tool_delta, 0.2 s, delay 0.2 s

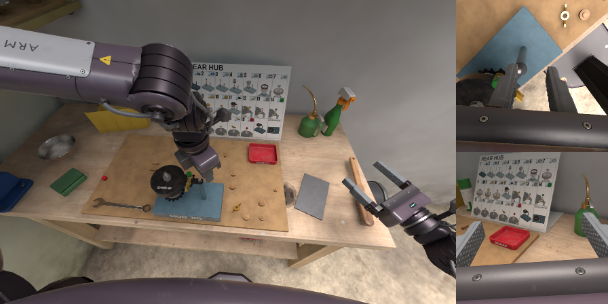R 358 410 258, -44 0 90, 90 0 44, 110. L -62 404 260, 7 100 6, 61 0 -79, 32. Base. Camera 623, 0 78 63, 100 0 0

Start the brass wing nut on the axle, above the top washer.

R501499500500500500500 L535545576500494490500 B500500500
